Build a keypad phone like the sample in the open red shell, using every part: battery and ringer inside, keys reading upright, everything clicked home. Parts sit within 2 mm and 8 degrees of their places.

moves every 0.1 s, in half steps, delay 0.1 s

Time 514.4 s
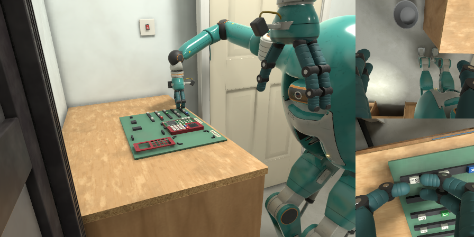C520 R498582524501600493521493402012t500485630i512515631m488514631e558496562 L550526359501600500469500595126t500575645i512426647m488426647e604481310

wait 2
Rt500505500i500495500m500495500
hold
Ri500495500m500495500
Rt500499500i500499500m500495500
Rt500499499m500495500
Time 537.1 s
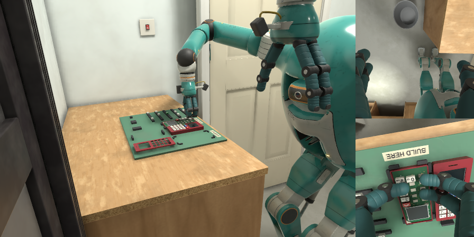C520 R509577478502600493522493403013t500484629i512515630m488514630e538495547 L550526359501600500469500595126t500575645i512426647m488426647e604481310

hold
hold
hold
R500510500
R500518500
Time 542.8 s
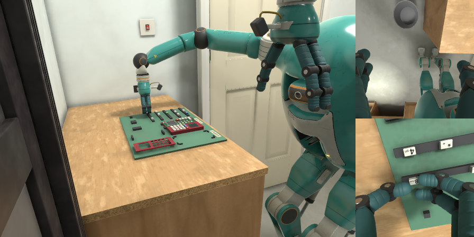C520 R460582512500600493520493402005t500487629i512512631m488507630e528504538 L550526359501600500469500595126t500575645i512426647m488426647e604481310

R500486500
R500482500
R500480500
R500486500m500499500
R500496500
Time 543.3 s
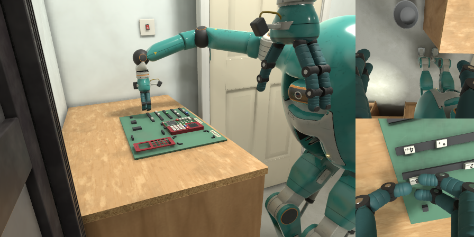C520 R460578512500600493520493402005t500487629i512512631m488506630e529502539 L550526359501600500469500595126t500575645i512426647m488426647e604481310

hold
Rt500503499i500494497
R503500498
R516496489
R533490477
R550488463e521478520
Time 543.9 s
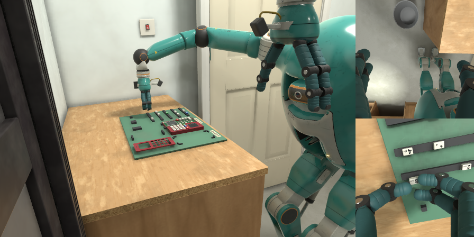C520 R461577511500600493520493402004t500487630i512512631m488506629e530502540 L550526359501600500469500595126t500575645i512426647m488426647e604481310

R564488453e525474522
R578492443500502500500
R583494440
R584496439499502498500
R586500438
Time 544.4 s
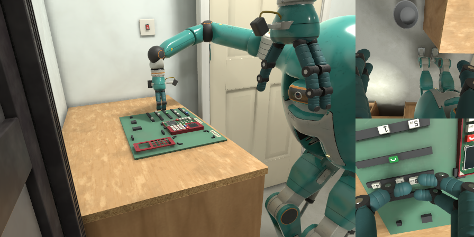C520 R480575497500600494519494402004t500487630i512512631m488506629e536496546 L550526359501600500469500595126t500575645i512426647m488426647e604481310

R581504441499502498500
R573506447
R558510457499502498500
R543512467
R525516480
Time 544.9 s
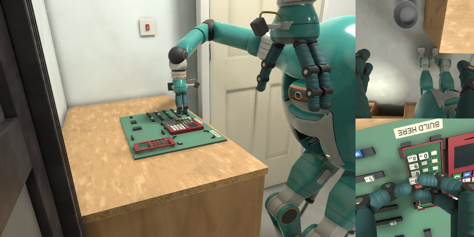C520 R500576482500600493517493402004t500487630i512512631m488506629e538495547 L550526359501600500469500595126t500575645i512426647m488426647e604481310

R513518491
R505516497
R500512500
hold
R500502500
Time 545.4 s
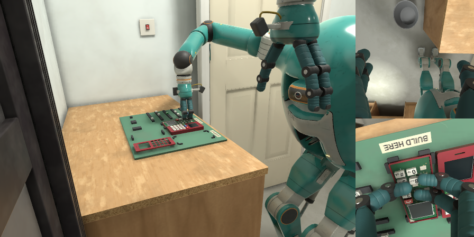C520 R504580480501600493517493402004t500487630i512512631m488506629e537497546 L550526359501600500469500595126t500575645i512426647m488426647e604481310

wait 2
Rt500502499i500497498
Rt500501500i500499500
Rt500498500i500501500m500502500
Rt500497500i500503500m500503500
Rt500495500i500504500m500504500
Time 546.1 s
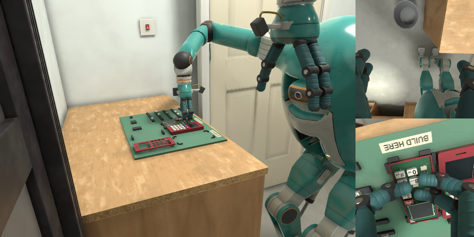C520 R504580480501600493517493402005t500487630i512512631m488506630e536497546 L550526359501600500469500595126t500575645i512426647m488426647e604481310

Rt500496500i500503500
Ri500501500m500502500
Rt500498501
R500498500t500498501
R500492500
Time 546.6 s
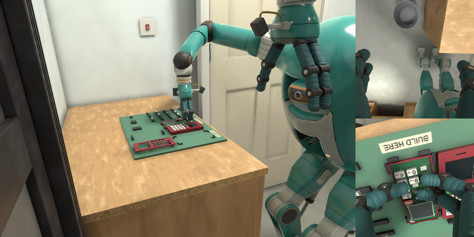C520 R504580479501600493517493402012t500483629i512515631m488510630e536497546 L550526359501600500469500595126t500575645i512426647m488426647e604481310

R504486495
R511480480t500502500m500504501e495486489
R514484475
R507492485m500504501
R500498497502500499500i500499499
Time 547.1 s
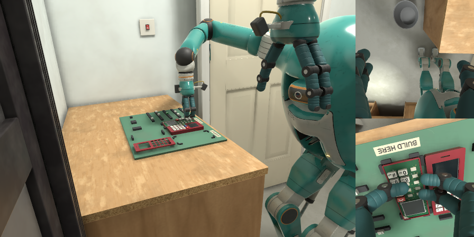C520 R507576476501600493517493402013t500483630i512515631m488513630e536494545 L550526359500600500469500595126t500575645i512426647m488426647e604481310

hold
R500500500
R500504500
R502514499
R502518499
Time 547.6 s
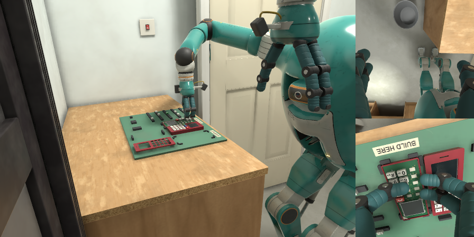C520 R506577476501600494517494402013t500484630i512515631m488514631e535495544 L550526359501600500469500595126t500575645i512426647m488426647e604481310

R499516498
R500514500
R501514502
R500516503
R500520503t500499501
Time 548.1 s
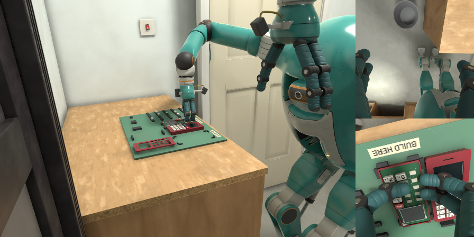C520 R506580476501600494517494402011t500486628i512515631m488514631e534496544 L550526359500600500469500595126t500575645i512426647m488426647e604481310

R500520503t500498503
hold
Rt500495506
Rt500494507
Rt500494508
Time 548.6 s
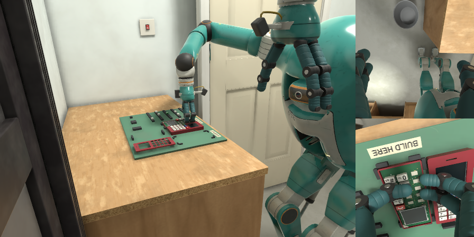C520 R506581476500600494517494402009t500488625i512515631m488514631e534496543 L550526359500600500469500595126t500575645i512426647m488426647e604481310

R501506502t500493508
R501486502t500492509
R496470515t500492508
R482466544t500494505
R471472567498498501500t500502498
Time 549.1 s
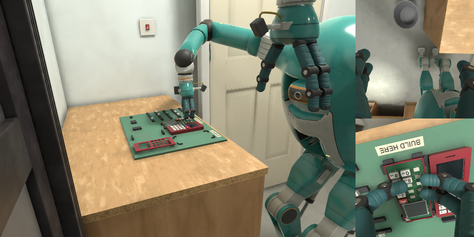C520 R506578477501600494517494402016t500481634i512515631m488514631e536495545 L550526359501600500469500595126t500575645i512426647m488426647e604481310

R466486577t500504495
R467498574500498500500
R471504564
R478508549502498499500t500501499
R484510536
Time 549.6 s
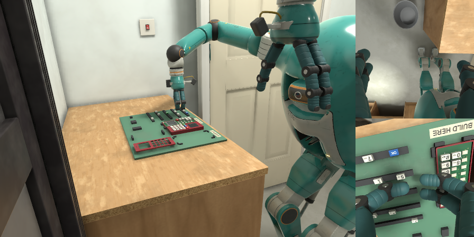C520 R497575498501600493519493402013t500484630i512515631m488514631e545495554 L550526359500600500469500595126t500575645i512426647m488426647e604481310

R492510523
R497504509
hold
hold
hold
R500512500500498500500
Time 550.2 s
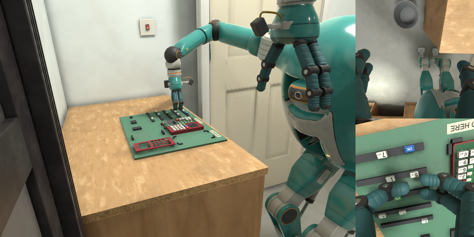C520 R495576502501600494519494402013t500484630i512515631m488514631e546496555 L550526359501600500469500595126t500575645i512426647m488426647e604481310

R500524500
R500524500500498500500
R499518498
R499512498498498501500
R500508500
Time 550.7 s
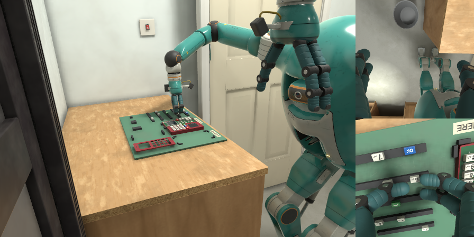C520 R495580502501600494521494402013t500484630i512515631m488514631e545497554 L550526359501600500469500595126t500575645i512426647m488426647e604481310

hold
hold
hold
Rt500505500i500495500m500495500
hold
Ri500495500m500495500
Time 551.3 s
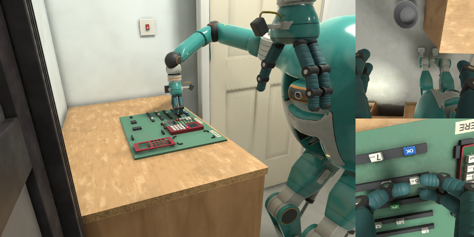C520 R495582502501600493522493403009t500486630i512513631m488512631e545497554 L550526359501600500469500595126t500575645i512426647m488426647e604481310

Rt500499500i500499500m500495500
Rm500495500
Rt500500499i500498499m500500499
Rt500503498i500497498m500499499
Rt500504498i500496498m500499499
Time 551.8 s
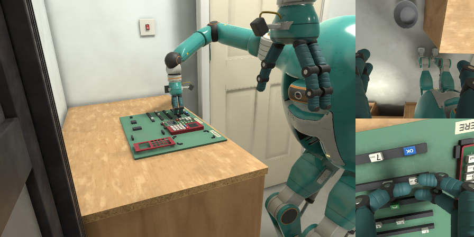C520 R495582502501600493521493403005t500487630i512512631m488507630e545497554 L550526359501600500469500595126t500575645i512426647m488426647e604481310

R500496500
R500490500
R500484500
R500480500
R500482500
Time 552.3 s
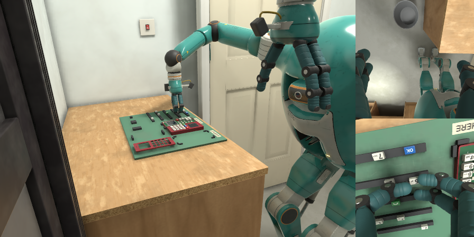C520 R495579502501600493521493403004t500487630i512512631m488506629e546497554 L550526359501600500469500595126t500575645i512426647m488426647e604481310

hold
hold
hold
R503496483
R508490465e486494488
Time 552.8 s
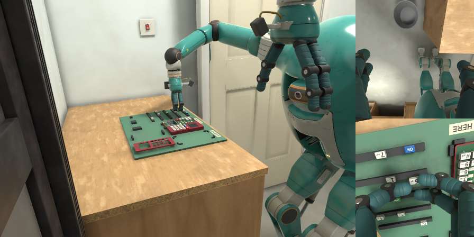C520 R495577501501600493521493403004t500487630i512512631m488506629e546496555 L550526359501600500469500595126t500575645i512426647m488426647e604481310

R513490449e479490480
R517494437500498500500
R518498431
R517502434
R515508448
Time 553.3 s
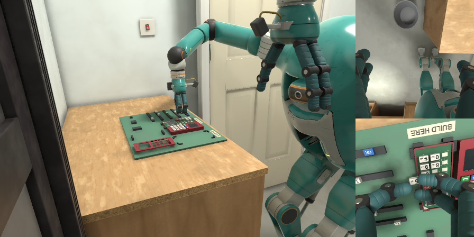C520 R499576487501600493522493403004t500487630i512512631m488506629e540495549 L550526359501600500469500595126t500575645i512426647m488426647e604480310

R509512464
R505514479
R501516492500498500500
R502514499
R500510500
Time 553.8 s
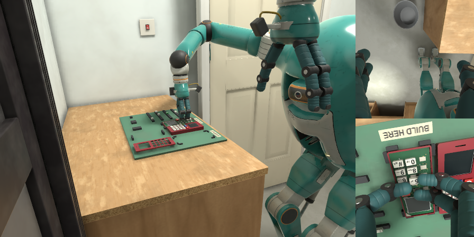C520 R501579478501600493523493403004t500487630i512512631m488506629e535496544 L550526359501600500469500595126t500575645i512426647m488426647e604480310

hold
hold
hold
Rt500502499i500497499
Rt500499500i500499500
Rt500498500i500502500m500502500
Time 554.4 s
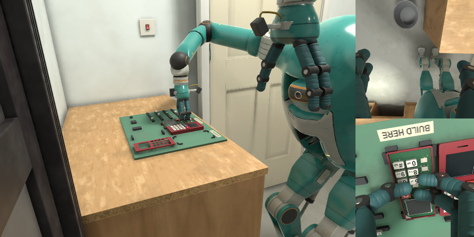C520 R501580478501600493523493403004t500487629i512512631m488506629e534497544 L550526359501600500469500595126t500575645i512426647m488426647e604480310

Rt500497500i500503500m500503500
Rt500496500i500504500m500504500
Ri500502500
hold
Rt500498500
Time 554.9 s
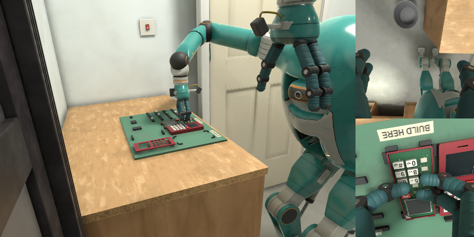C520 R501580478501600493523493403011t500483629i512515632m488509629e534497544 L550526359501600500469500595126t500575645i512426647m488426647e604480310

R500498500
R500492500t500500501
R505484494t500502500m500504500
R513480481t500502500i500500499
R514484478m500504501
R509494489
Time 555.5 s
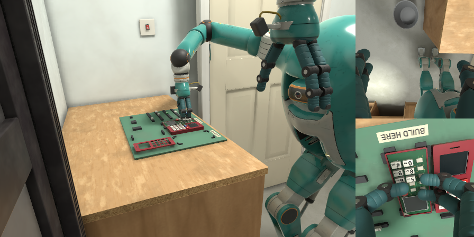C520 R503577476501600493523493403013t500484629i512515631m488512630e535496544 L550526359501600500469500595126t500575645i512426647m488426647e604480310

hold
Ri500499500
hold
R500506500
R499514498
R499518498
